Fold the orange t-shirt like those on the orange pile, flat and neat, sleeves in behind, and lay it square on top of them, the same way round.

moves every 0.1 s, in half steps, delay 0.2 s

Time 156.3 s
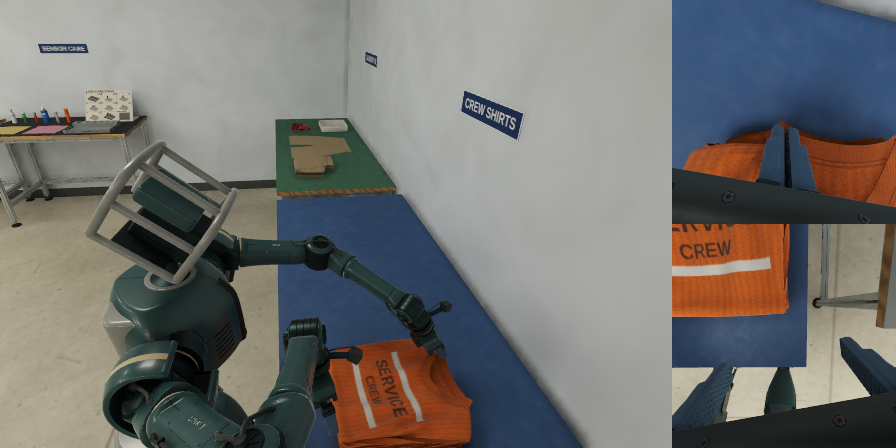C528 R496682389515599505534500406110e480610314 L581713455554584507512500401002e489650491

hold
R503498497500500500496 L497496500500498500500
R512492484501498499500 L487476499500496503500
R521486468501494499495 L476450500499494504500
R526482459501492499500 L470436500499492504500
R526482459500492497496 L469438499500492506500
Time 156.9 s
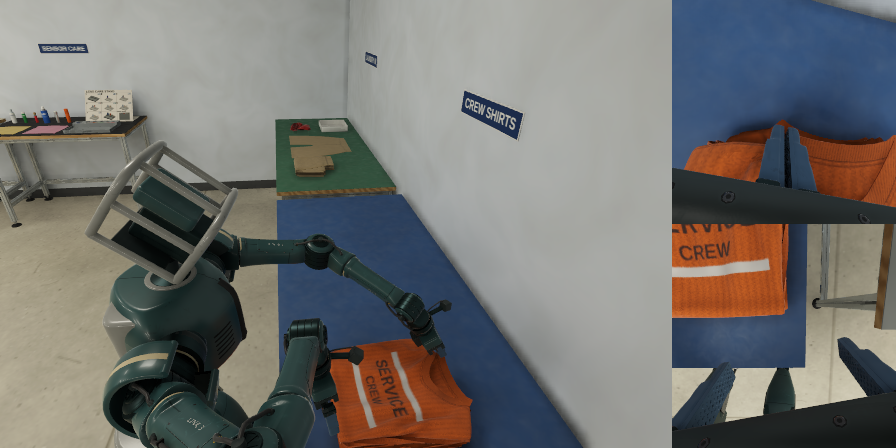C528 R497681388515599506534500406106e479611312 L580711455553584507514500401002e489648492

R528482460501494496500 L469440499499492507500
R528480460501494496496 L469438499497492506500
R528480460500492497500 L469438499499492504500
R528482460500492497495 L469438499500492506500
R528482460501494499500 L470438500500492506500
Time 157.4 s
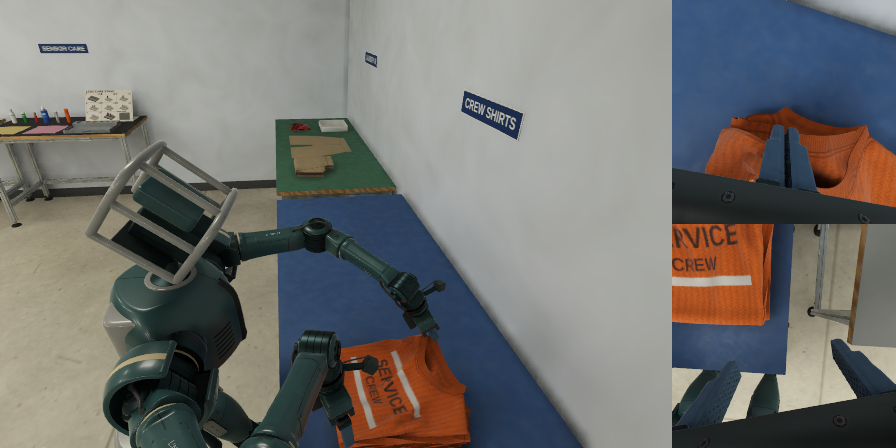C528 R504676377517598508541500409093e470616302 L571694454549587510521499402002e488638498

R528482460501494499496e473512479 L469438499499492504500
R530486476501492496500 L459446498497492506500e488460513
R532488494501490496495 L448452499498490509500
R534490501500490497500 L443454497498488509500
R534492501501492499496 L443456497496488507500
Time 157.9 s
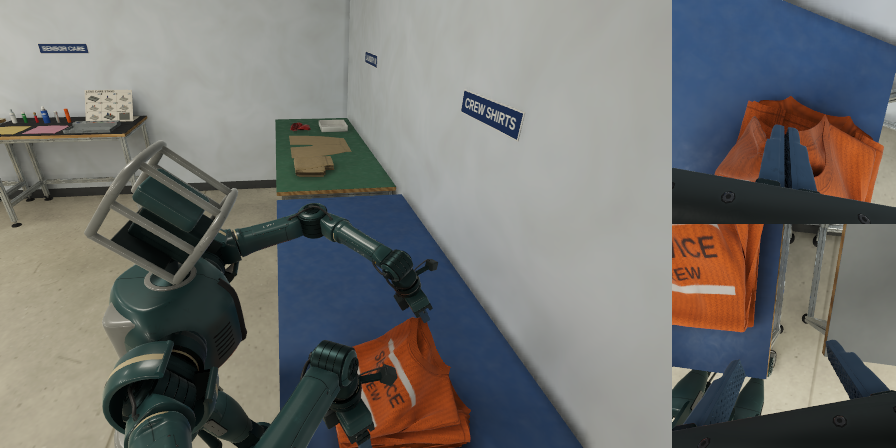C528 R512672367519598511547501412084e464620297 L562678454544589513528500404002e485628502

R534492501503492497500 L442454496496488507500
R533490502503490494496 L443454497498488509500
R533490502501490496500 L443454497498488509500
R534492501503492497495 L443454497498488509500
R534492501503492497500 L443454497498488509500
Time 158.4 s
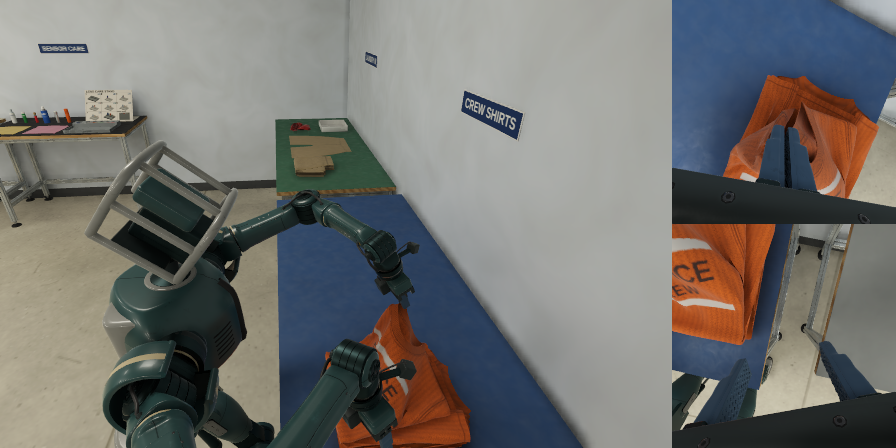C528 R521669368520597514555500416071e467620298 L546665454537592515538500407002e481619506

R533490502501490496500 L442456496496490507500
R535494515501492496500e518486519 L436466496496490507500
R537498528501492499496 L433478497495488509500
R537500533501492499500 L432484495495488509500
R537502533501494499500 L430484494495488509500
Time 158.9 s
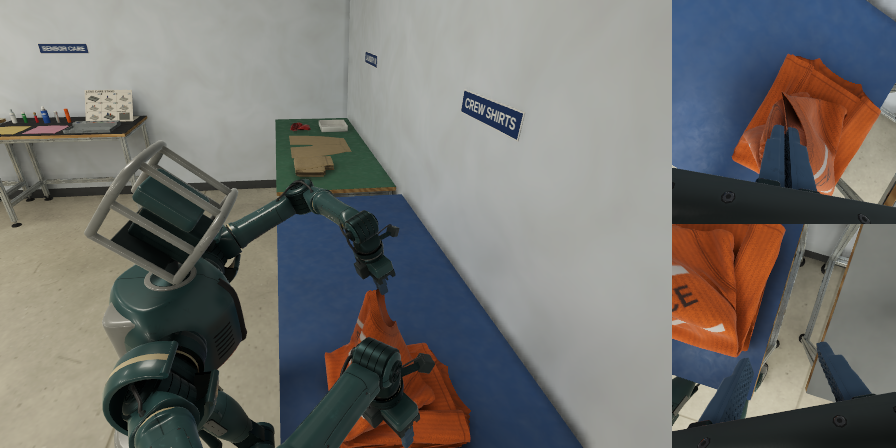C528 R530667369522596517562500421066e470618302 L530654453530594515547500412002e477613510

R537500533501494499500 L429484495495488509500
R536498535501492499496 L430484494495488509500
R537500536503492497500 L430484497495488509500e478476513
R539500535503492497500 L432484495495490509500e470462513
R537500533501492499500e533510532 L430484494493490510500e471466512
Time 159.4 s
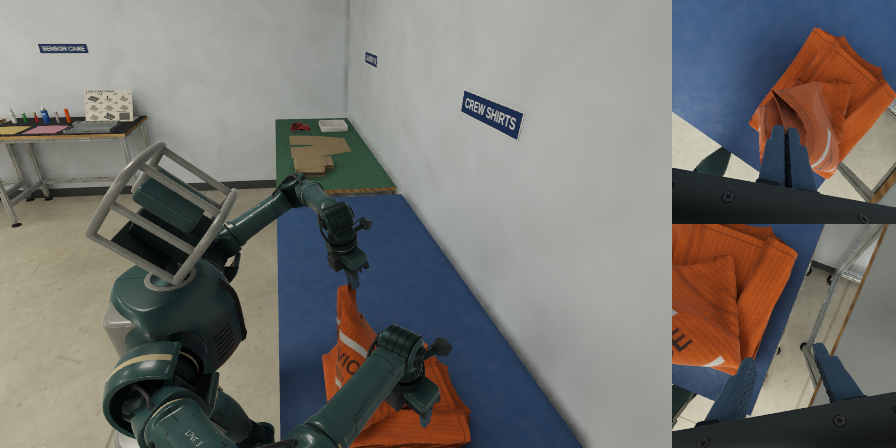C528 R540667378521596520567501426058e479616310 L512650452521597514556500417002e473610514

R534500534500494497500e540546525 L435486495495488509500
R522502520e529550513 L460490497497492506500
R510502504501500499503e509520502 L486496498
Re500500500 L499500499499500501500
R497498500500500500495 L500500500
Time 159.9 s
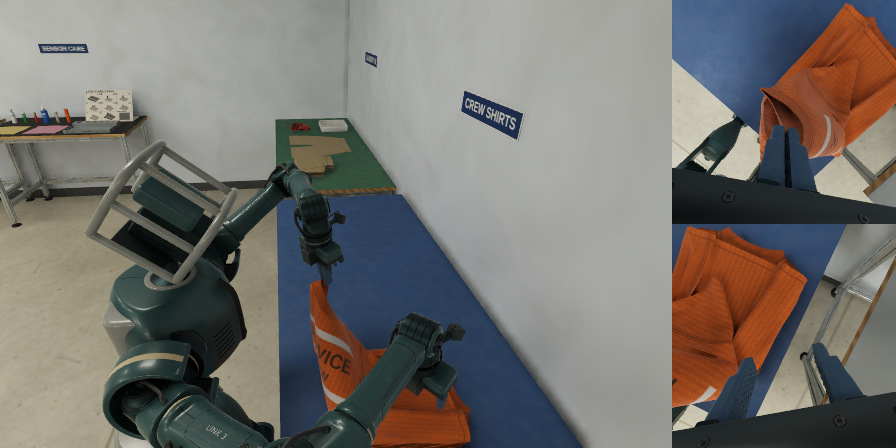C528 R548667386521595522571500430058e488622317 L496646452514598511563500423002e467603517

R499500501
hold
hold
hold
hold
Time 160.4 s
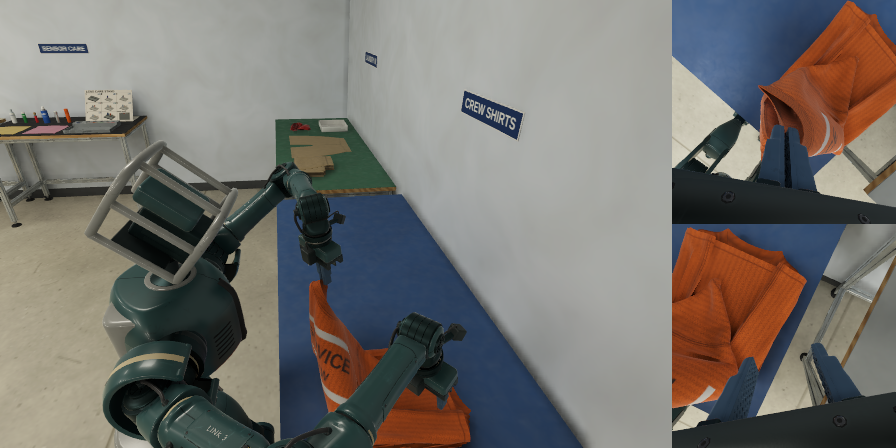C528 R549667386522595522571500430056e488622317 L495646451513599511563500423002e467604517

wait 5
R515516537503506497503
R530532578505512494497
R538542596507514493500
R538542596507516493493
R535540593505516491500
R535538593505516491500
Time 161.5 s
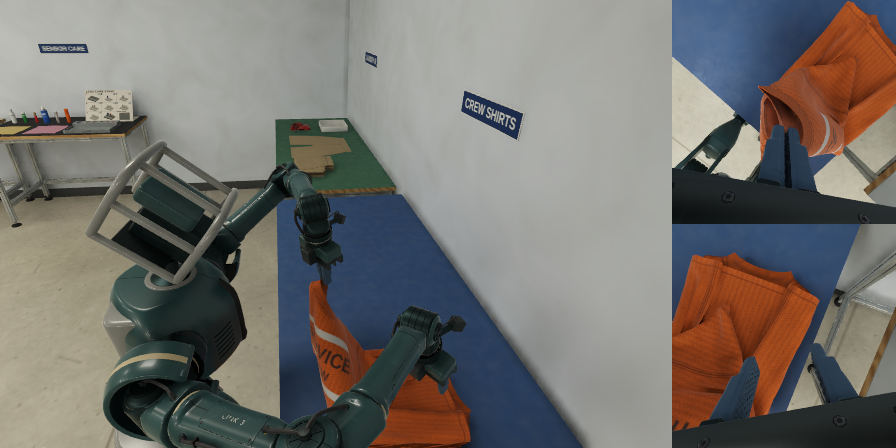C528 R555673401527593523565500424051e494623326 L495646451513599511563500423002e467604517

R536540594507514493500
R536540591507514493500
R527542578505514491500
R518546567504512493503
R513548560504510493500e506518559
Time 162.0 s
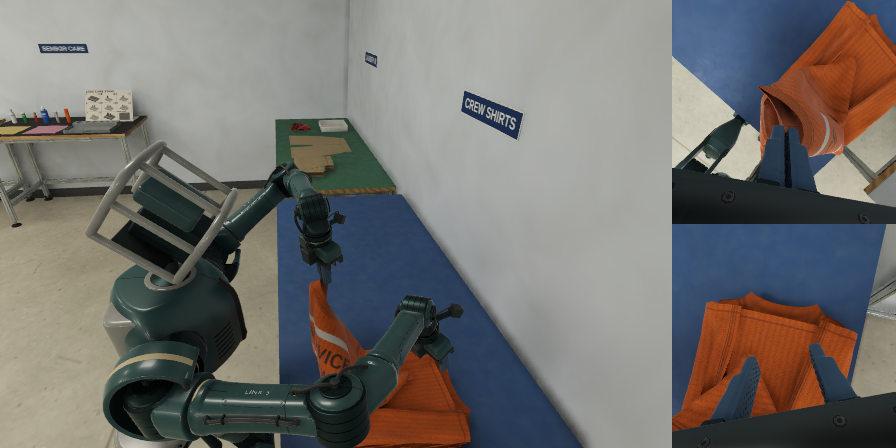C528 R565684426536590523554500416051e503628349 L495646451513599511563500423002e467604517

R512548559504510493500
R510546558503510494496
R512548559503510494500
R510548560503510494500
R510546560503510494500
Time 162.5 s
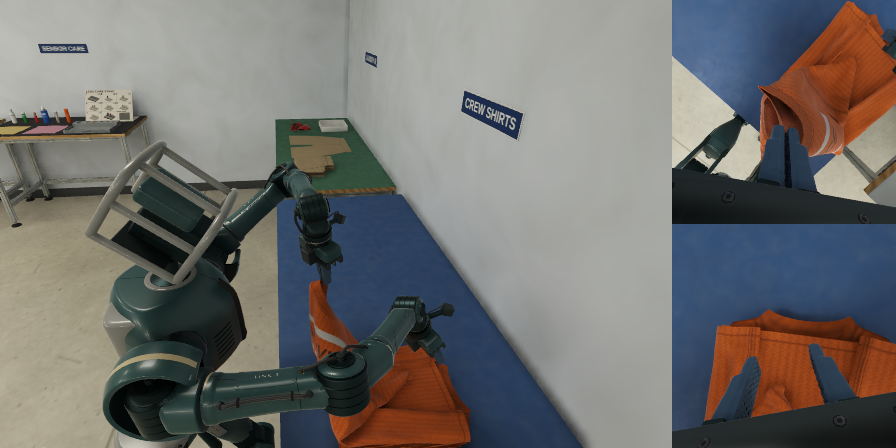C528 R568696440542588522546500411050e505634366 L495646451513599511563500423002e467604517

R512546559503510494500
R510546555503510494500
R509542538
R509536516501502499500
R509534505
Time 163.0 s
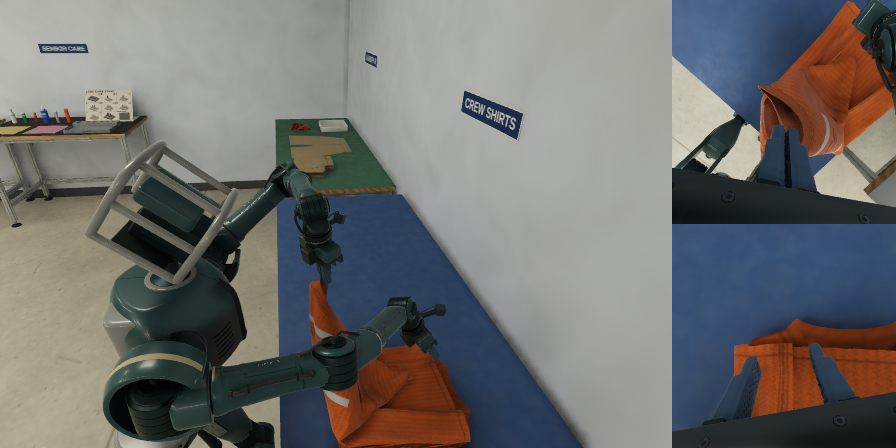C528 R571710457549585520537500407050e502645386 L495646451513599511563500423002e467604517

R506532505
R503520505
R501508501
hold
hold
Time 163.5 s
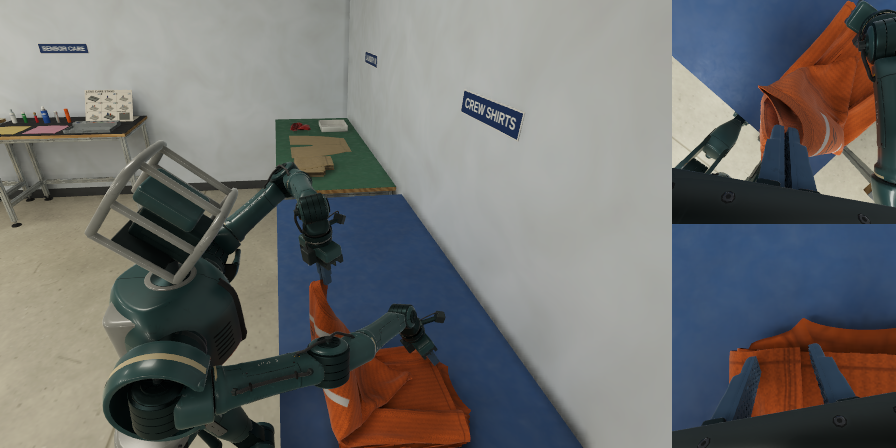C528 R573717459549585520537500407050e498652393 L495646451513599511563500423002e467604517

hold
R500504500
R500510500
R500514500
R500512500
R500508500
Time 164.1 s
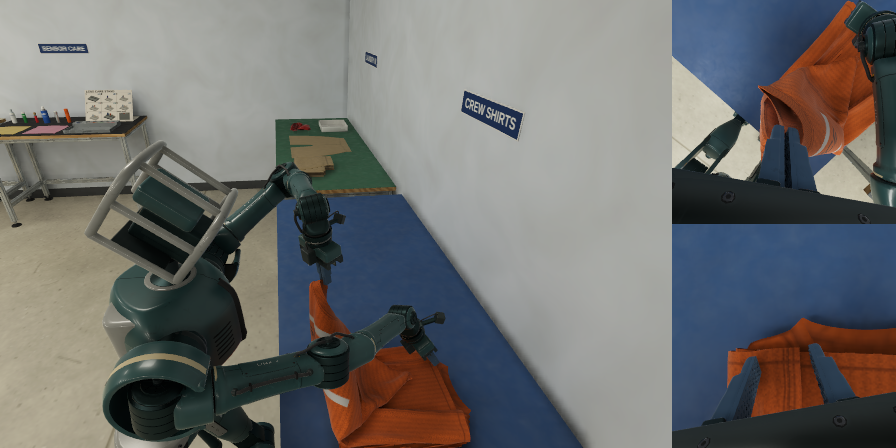C528 R573718459549585520537500407050e498653393 L495646451513599511563500423002e467604517

hold
R500504500
hold
hold
R500506500
R500506500500500500494
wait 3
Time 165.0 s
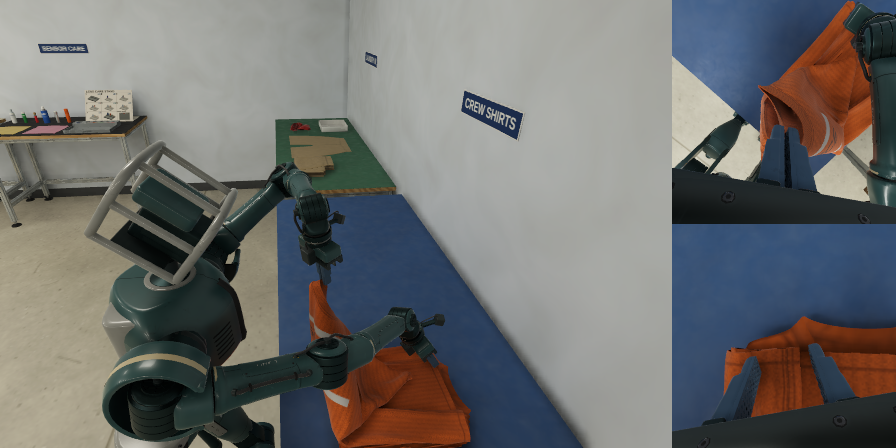C528 R573719459549585520537501407050e498654394 L495646451513599511563500423002e467604517

R501506496497502500495
hold
hold
hold
R501506496500500500495
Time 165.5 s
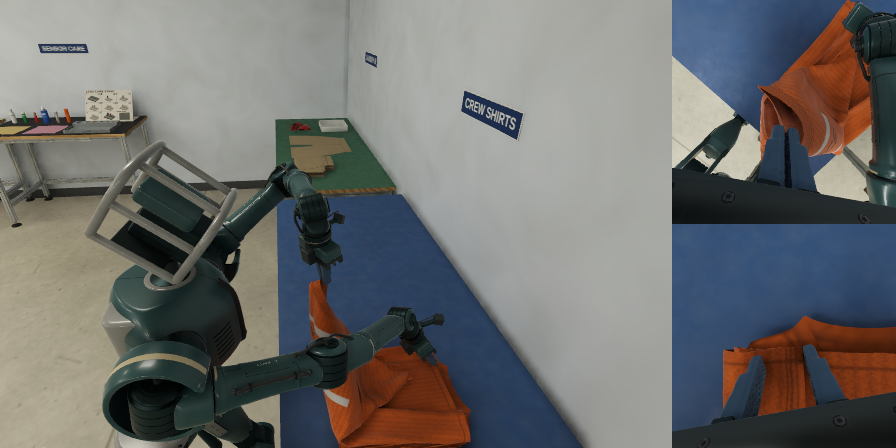C528 R573719460549585520537501407040e498654394 L495646451513599511563500423002e467604517

hold
hold
hold
R501506496497500500494
hold
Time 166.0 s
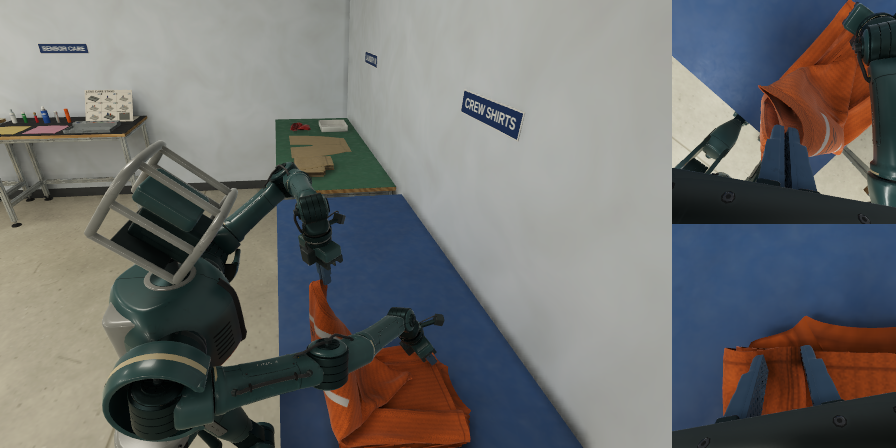C528 R573719460549584521537501407035e498654393 L495646451513599511563500423002e467604517

hold
R501506496497502500495
hold
hold
hold
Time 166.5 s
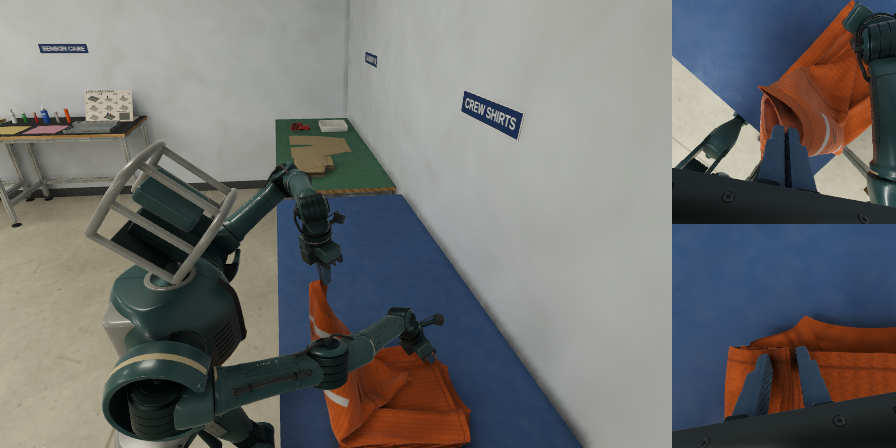C528 R573719460550584520537501407025e498654394 L495646451513599511563500423002e467604517

R501506496499500501494
hold
hold
hold
R503506494499500499495
hold
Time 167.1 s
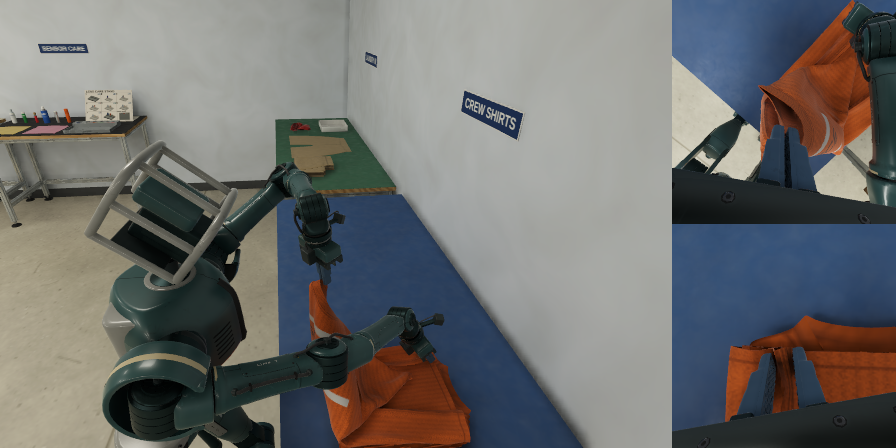C528 R573719460549585520537501407020e498654394 L495646451513599511563500423002e467604517

hold
hold
R501506496499502501495
hold
hold
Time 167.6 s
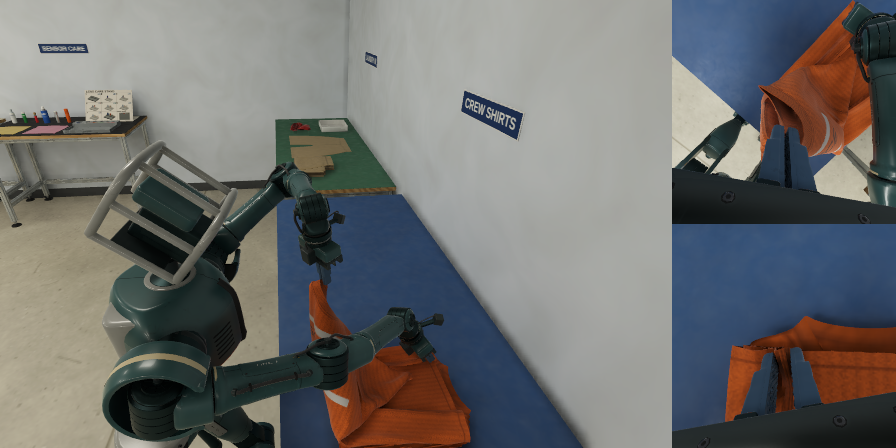C528 R573719460550584521537501407015e498654393 L495646451513599511563500423002e467604517

R501506496497500500500
R501506496497500500497
R501506496499500501497
hold
hold
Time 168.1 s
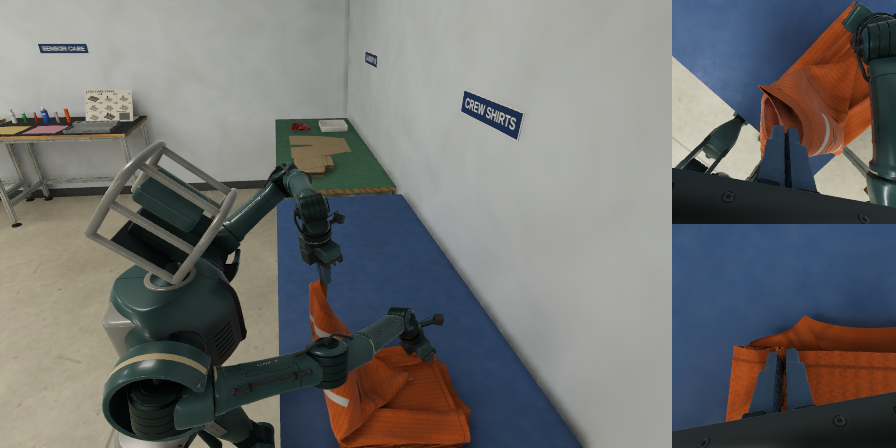C528 R573719459550584520537500407006e498654394 L495646451513599511563500423002e467604517

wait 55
R501502499 L500496500
R501492499e499488501 L500484500e500484500
R500474497e499470501 L500468500e500468500
R501456499499500499495e500456500 L500456500e500456500
R500446500e503450497 L500448500e499454499
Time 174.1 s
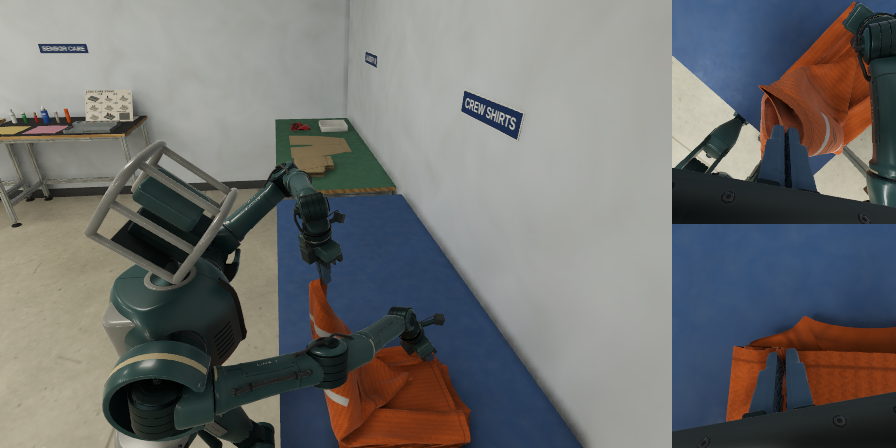C528 R573719459549585520537501407006e498653394 L495645451513599511563500423002e467602517

R500450500500500500500e503454497 L500452500e499456499
R500456500e501456499 L500456500e500458500
R499464499e500460500 L500460500e500460500
R500462500e500460500 L500460500e500460500
R500462500e500462500 L500462500e500462500
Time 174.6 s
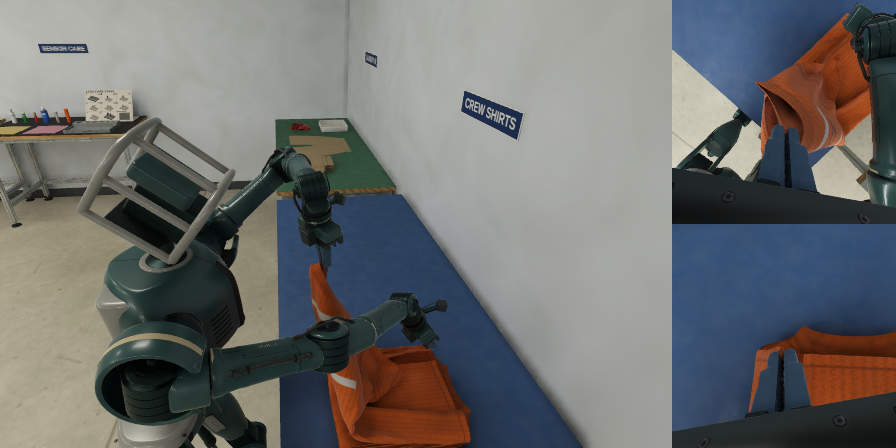C528 R573707459549585520537500407004e498641393 L495633451513599511563500423002e466591517

R500462500e500464500 L500464500e500462500
R500468500e497468503 L500470500e501464501
R500484500e496478504 L500482500e503474503
hold
R500500500
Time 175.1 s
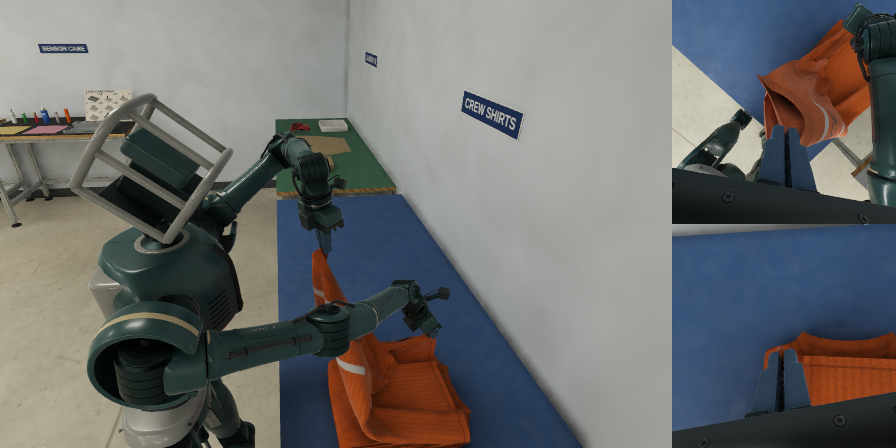C528 R573696459549585520537500407004e498631394 L495622451513599511563500423002e467580517

hold
hold
hold
hold
hold
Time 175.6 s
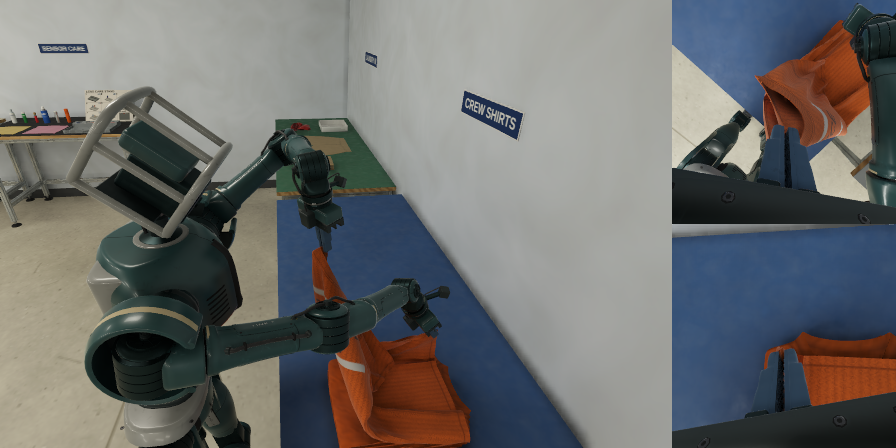C528 R573696459549585520537500407004e498630394 L495622451513599511563500423002e467579517

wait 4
R494474486500510503500 L500490506500494500500
R486446474499520504500 L499482513501486499500
R483432466497524506500 L499476516501484499500e485482502
R480436466499526507500 L499478516501484499500e483478501
R481436464499526507500 L501478514501484499500e482478500
R483436466499526507500 L501480514501484499500e482478500
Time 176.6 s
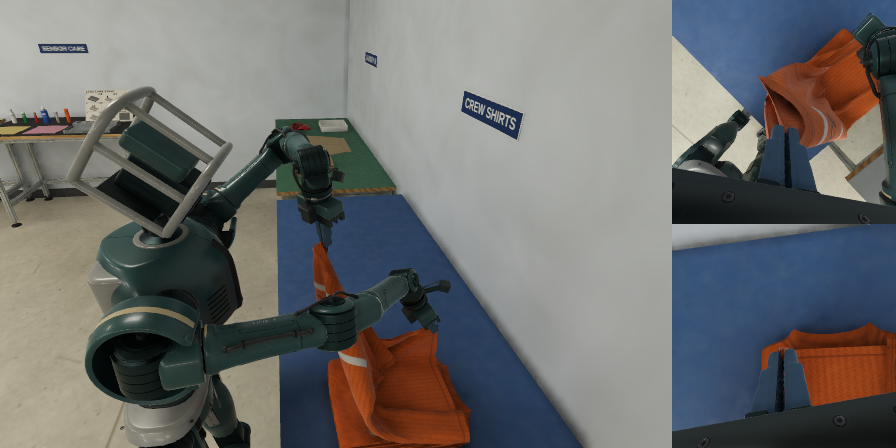C528 R570687455549586514526500403004e501621388 L495619453513598513569500428002e465577517

R481434467499524507500 L501478514501484499500e484484499
R481434467497524506500 L499478516501484499500e486486501
R481436467497526506500 L499478516503486500500e486486501
R481436464500526506500 L501478517501486499500e482482500
R479438454506524505500 L503482521500486497500e475482507
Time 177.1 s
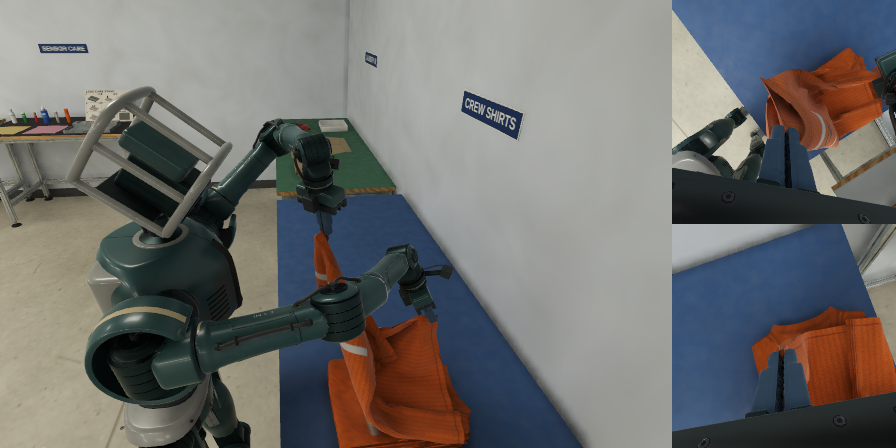C528 R565669446546589502504500400004e503608381 L495613457512598516579500438002e461572518

R479442446509524505500 L504486528498486496500e474490514
R477444442510524504500 L505486531496486496500
R477446442510524504500 L503486532496488496500
R477444442510524504500 L503486532498488496500
R477444442512524505500 L503486532498488496500
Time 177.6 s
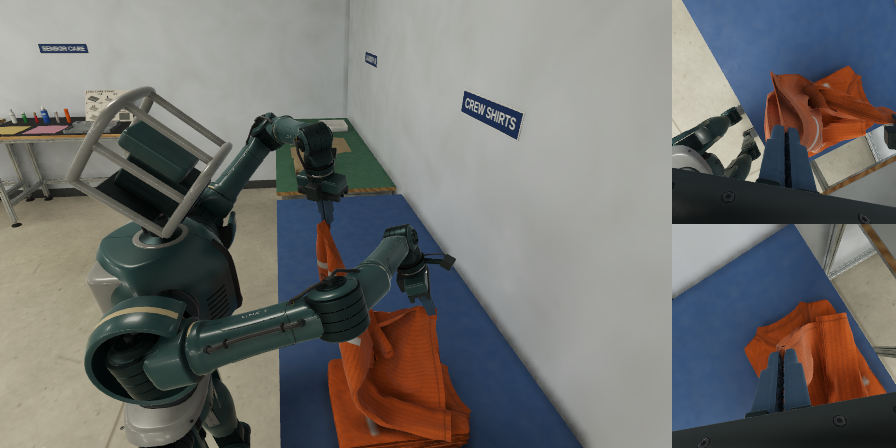C528 R560653433543590497481506402003e502597368 L496609464513598516586497449002e455570521

R478444440512524505500 L503486532498488496500
R478444440510524504500 L503486532496486496500
R478444443510524504500 L505486531496486496500
R477444442510524504500 L503486532497488495500e474494514
R477444442512524505500 L503486532498488496500e467488510
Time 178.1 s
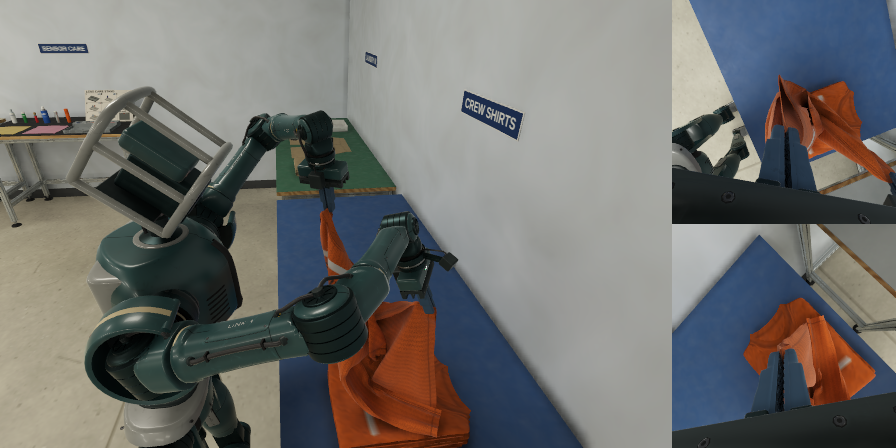C528 R553638417539592498460515409003e499588351 L497605472515598515591493459002e450572526

R477444442510522504500 L502486531498488496500e471494512
R477444442510524504500 L505486531497488495500e480502514
R478444443510524504500 L505488534496488496500
R478452440511524502500 L505490537494486495500
R475462438511524502500 L505490539494486492500
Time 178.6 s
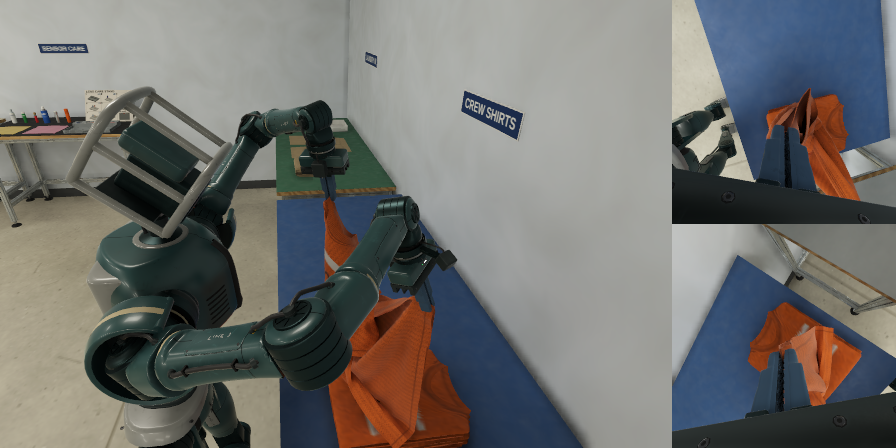C528 R548625403536593499443521420003e493583337 L498602480517598514594488469002e444571530

R474466436511526502500 L506490541494486492500
R475466438510526501500 L506490541494486492500
R477468436510524501500 L508492542494484492500
R477468436511524502500 L508492542494486492500
R477468436511524502500 L506490541493486493500
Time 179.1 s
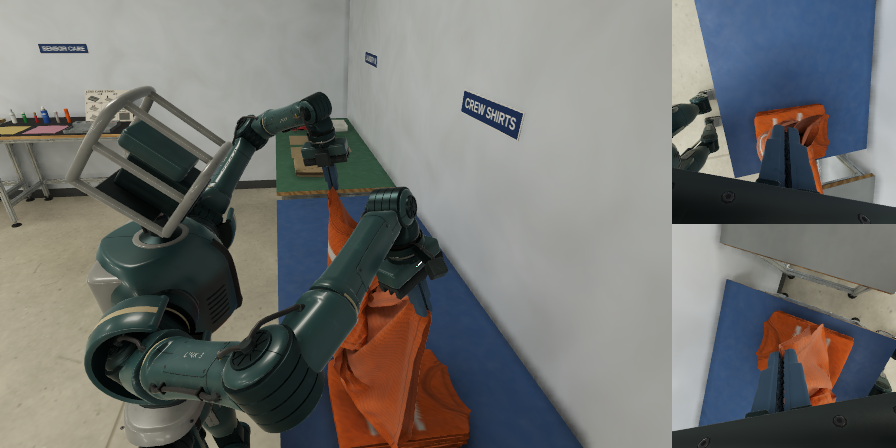C528 R541613387535594501427528438003e484581323 L500599490521597511596481482002e439575535

R475466438509526502500 L505490542493486493500
R475466438509526502500e463498464 L507492544494486492500e480512514
R475466438510526501500 L507492544494486492500e478510513
R474466436511524502500 L508490542494486492500
R475466435511524502500 L508490542494486492500
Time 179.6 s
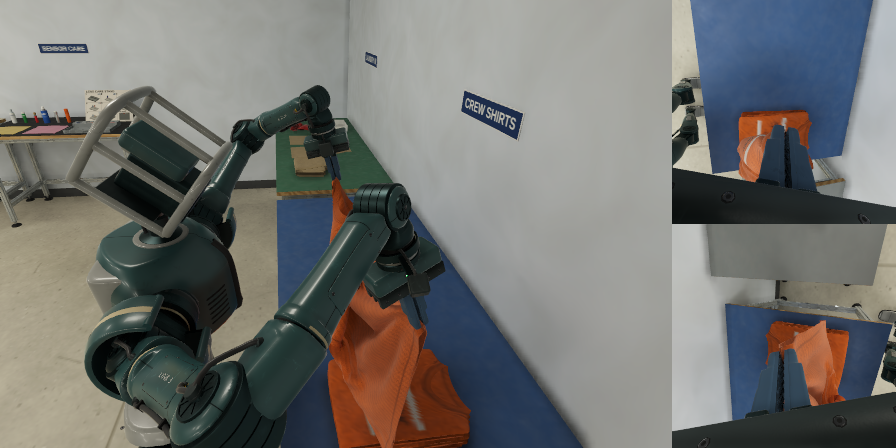C528 R534604369534594503414532462003e475582311 L502596503527596507596473497002e434579540

R477466436510526501500 L508492542494486492500
R477468442510524501500 L506492541494486492500
R485480463506514500500 L503494527496490496500
hold
R501500499499502501500
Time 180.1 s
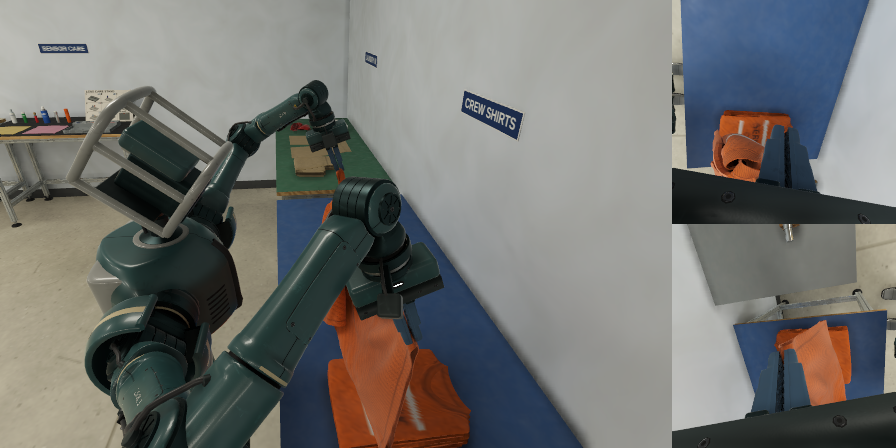C528 R527595352534594505407534485003e466585303 L504594514533594505594466511002e430583543

hold
hold
hold
hold
hold
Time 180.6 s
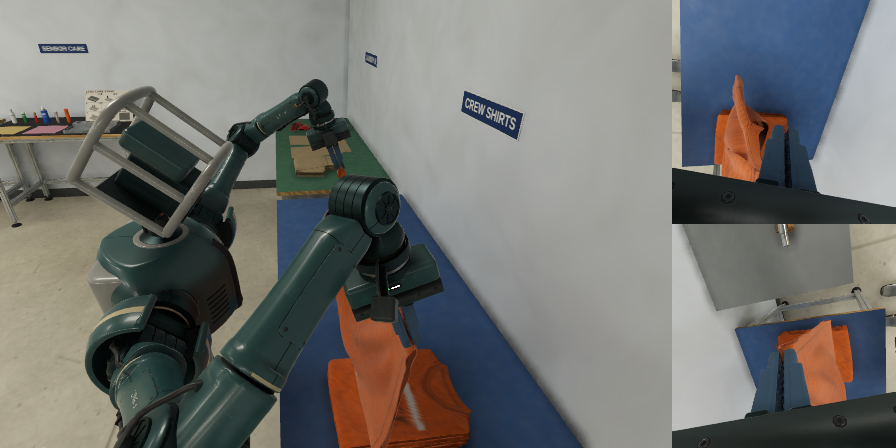C528 R526594350534594504407534488003e466585303 L504594515534594505593466513002e430583543

L500500500
hold
hold
hold
B500501500
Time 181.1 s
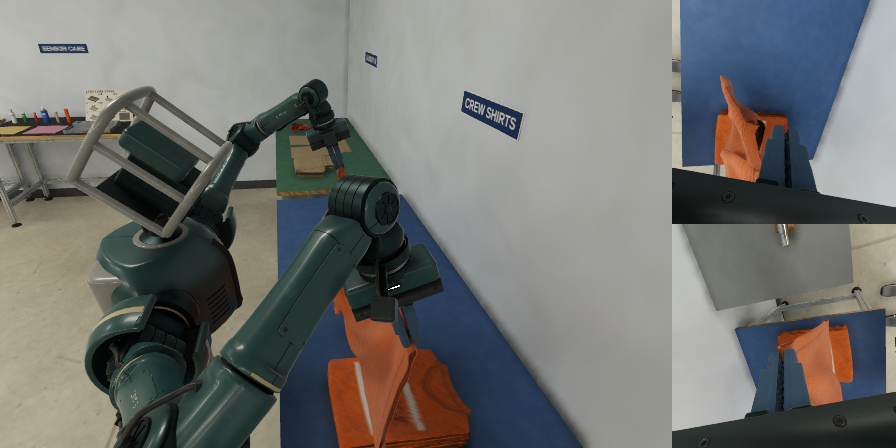C528 R526594350534594504407534488003e466585303 L504594515534594505593466513002e430583543

B500502500
B500504500
B500506500
B500507500
B500509500
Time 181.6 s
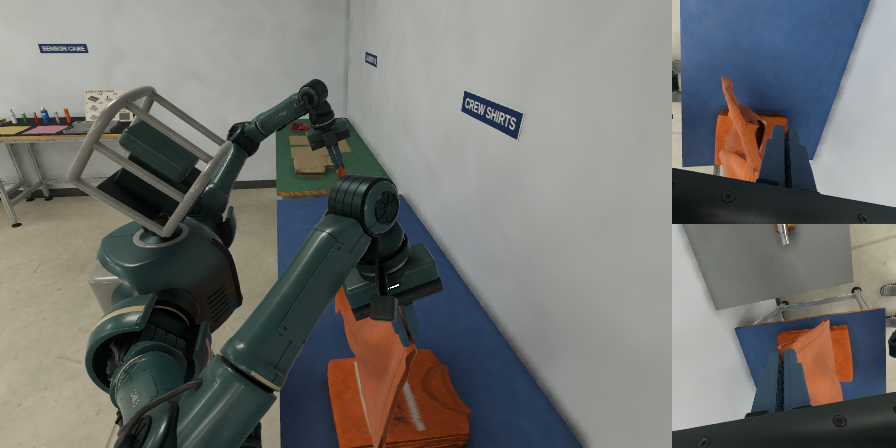C528 R526594351534594504407534488003e466585303 L504594516533594505593466513002e430583544

B500510500
B500512500
B500513500
B499514500
B499516500
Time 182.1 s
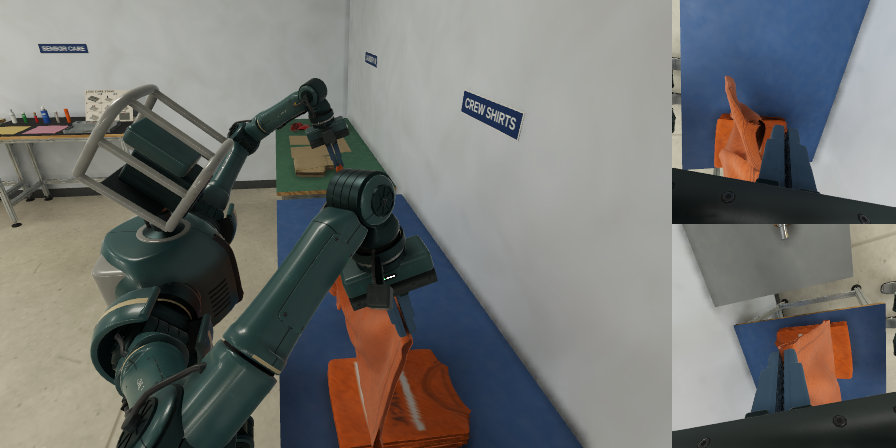C528 R526594356534594504407534488003e465585308 L504594521533594505593466513002e430583549

B500517501
B500519501
B500520500
B500522500
B500523500
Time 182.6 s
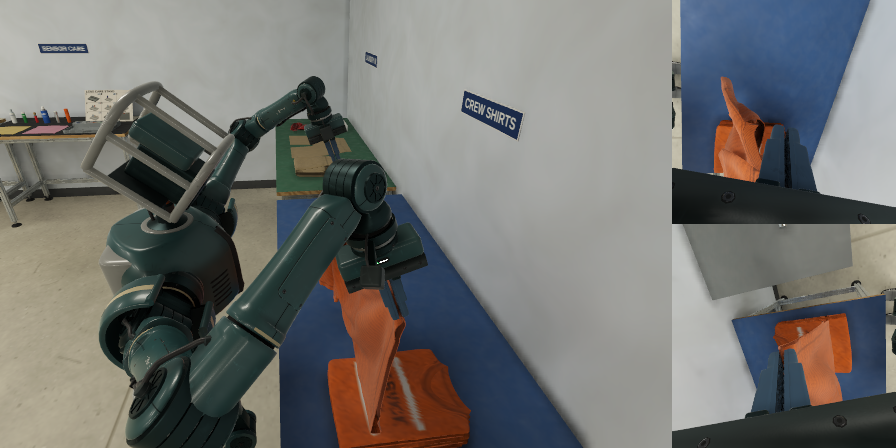C528 R524594365534594504407534487003e464585317 L502594529534594505593466513002e428583557

B499524500
B499525500
B500526500
B500528500
B500529501
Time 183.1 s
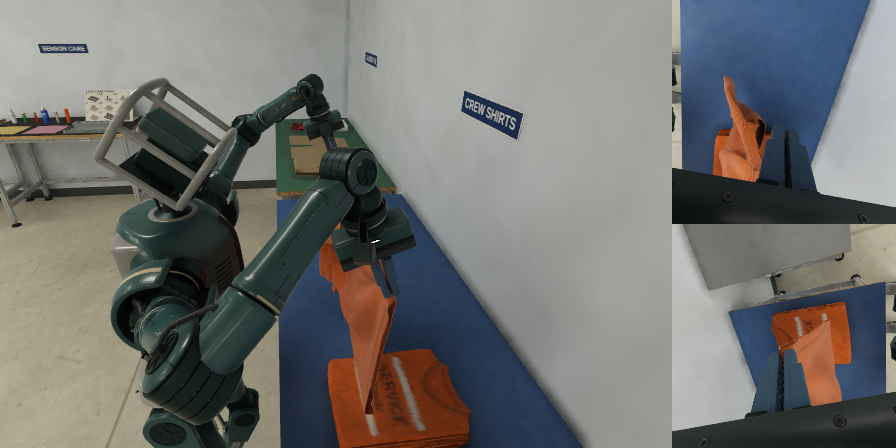C528 R523594377534594504407534487003e462585329 L500594542533594505593466513002e426583570

B499530501
B499531500
B499532500
B500533500
B500534500
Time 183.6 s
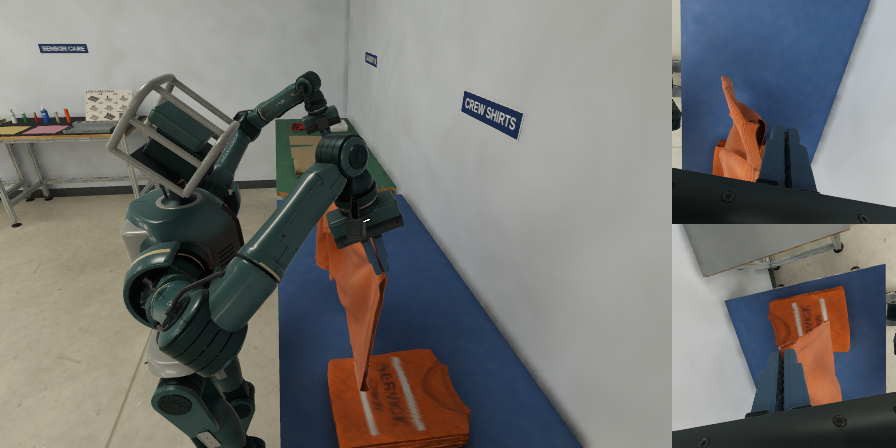C528 R521594391534594504407534487003e460585345 L498594556533594505593466513002e424583585

B500534500
B499535501
B499536501
B499538500
B500538500
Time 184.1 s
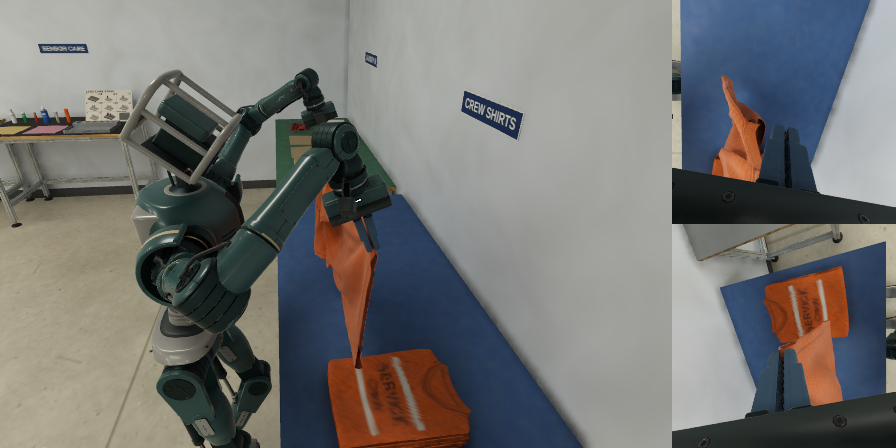C528 R518594411534594505407534487003e458585363 L496594576533594505593466513002e421583603

B500539501
B499539501
B499540500
B499540500
B500540500
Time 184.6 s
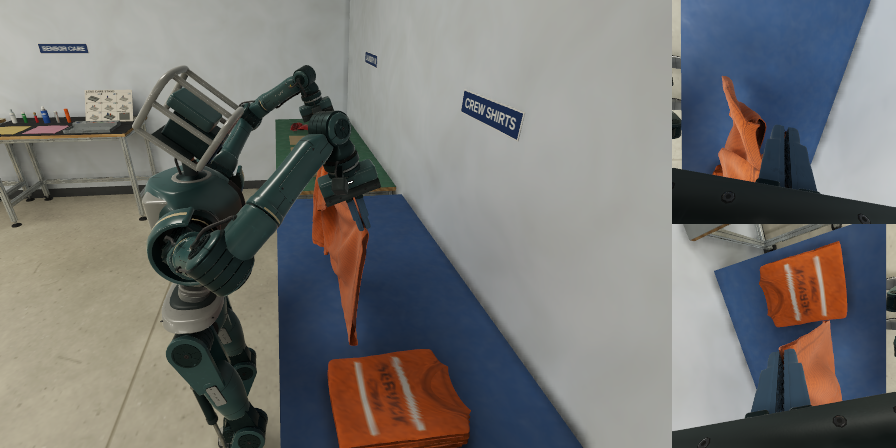C528 R515594432534594505407534487003e455585384 L492594596533594505593466513002e418583624

B500540501
B499541501
B499542500
B499542500
B500542500
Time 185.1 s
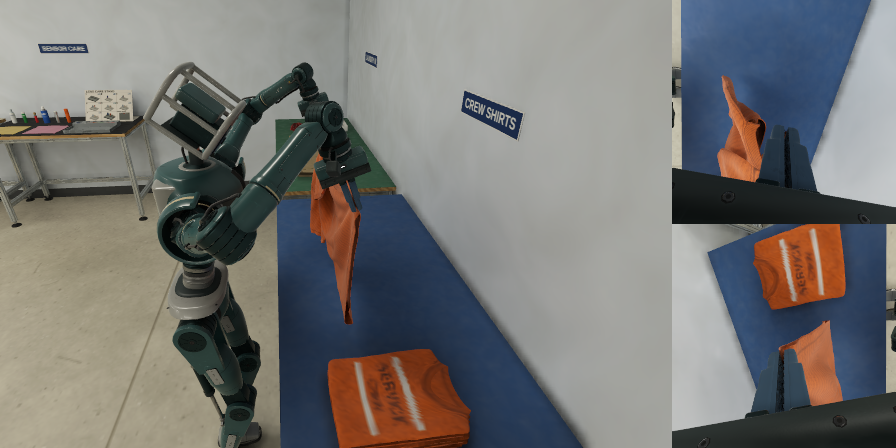C528 R512594453534594505407534487003e452585405 L489594618533594505593466514002e415583645

B500542501
B499542501
B499542500
B499541500
B500542500
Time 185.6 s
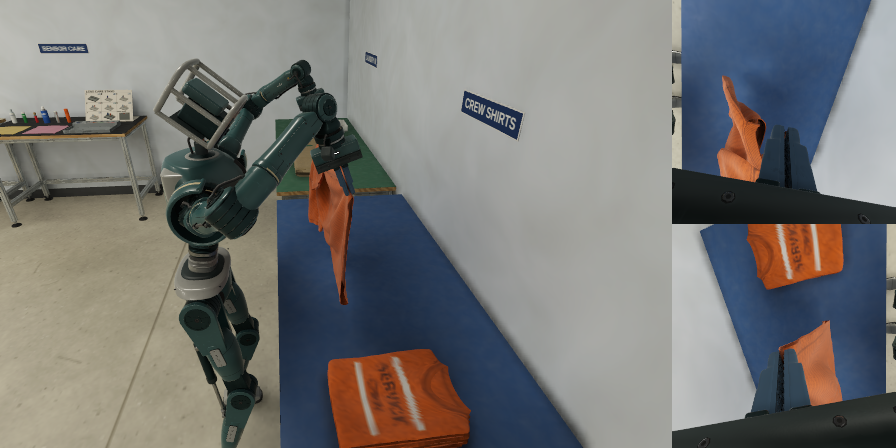C528 R509594476534594505407534487003e449585428 L486594640533594505593466514002e411583668

B500541501
B499541501
B499541500
B499541500
B500540500
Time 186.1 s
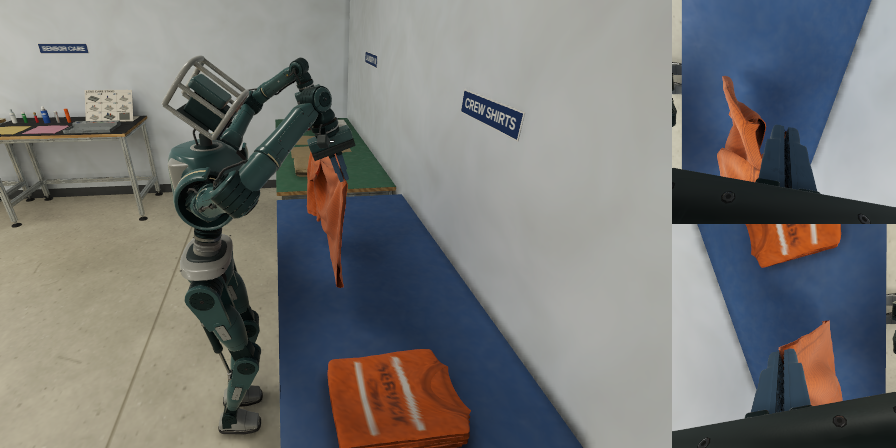C528 R506594498534594505407534487003e446585450 L482594663533594505593466514002e408583690

B500539501
B499539501
B499539500
B499538500
B500537500
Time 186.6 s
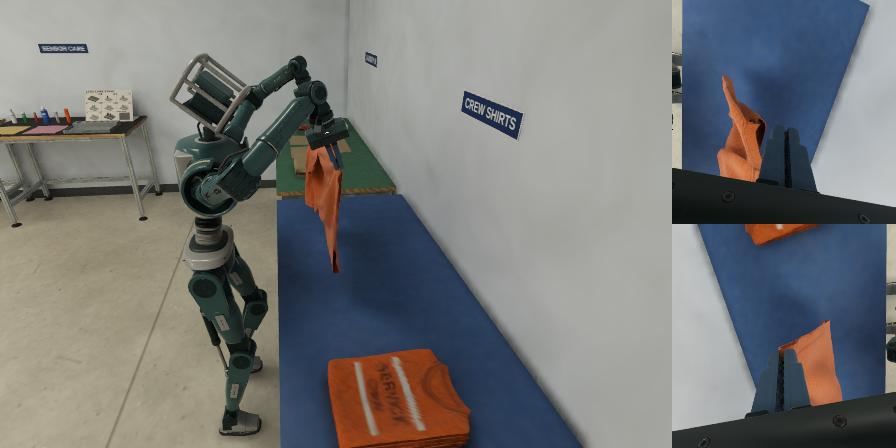C528 R503594520534594505407534486003e443585471 L479594684533594505593466514002e404583711

B500536501
B500535500
B499535500
B499534500
B499533501
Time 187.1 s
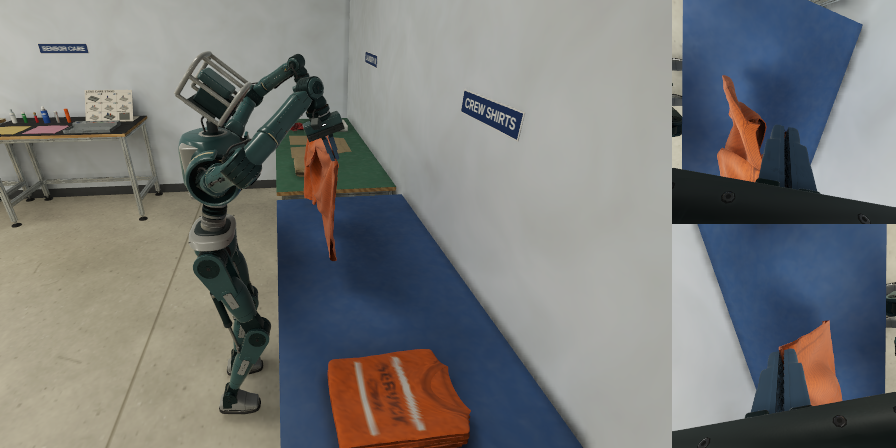C528 R500594539534594505407534486003e440585491 L476594704533594505593466514002e401583731

B500532501
B500531500
B500530500
B499529500
B499528500
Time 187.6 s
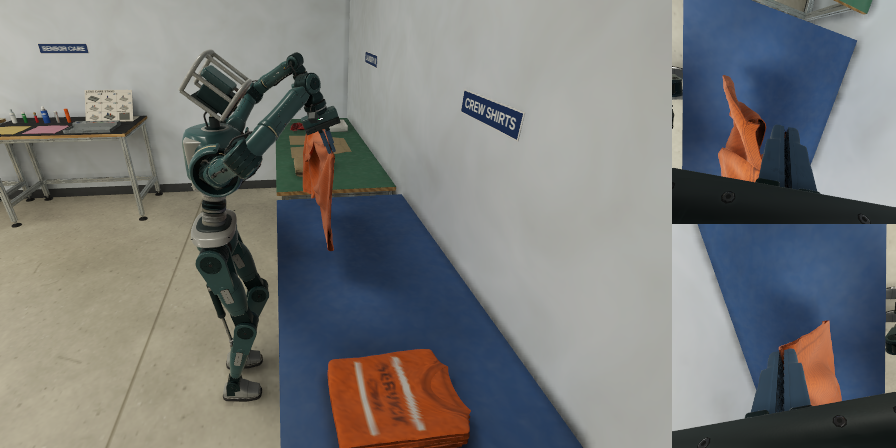C528 R498594555534594505407534486003e437585508 L473594720533594505593466514002e399583748

B499527500
B500525501
B500524501
B500523500
B500522500
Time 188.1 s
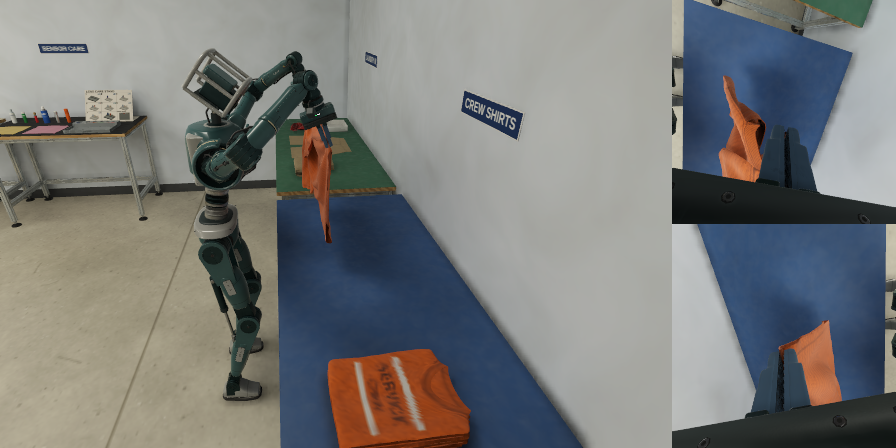C528 R495594572534594505407534486003e435585523 L470594736533594505593466514002e396583763

B500520500
B499519500
B499517500
B500516500
B500514500
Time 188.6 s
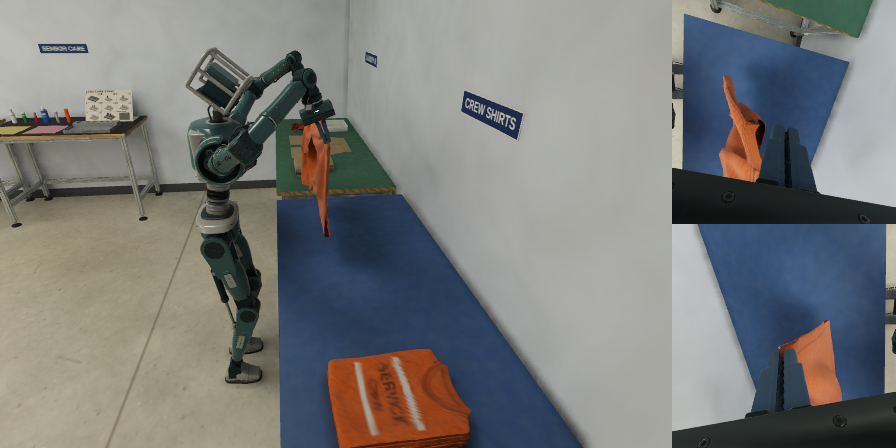C528 R493594583534594505407534486003e434585534 L469594747533594505593466514002e394583774

B500513500
B500512500
B500510500
B500509500
B500507501
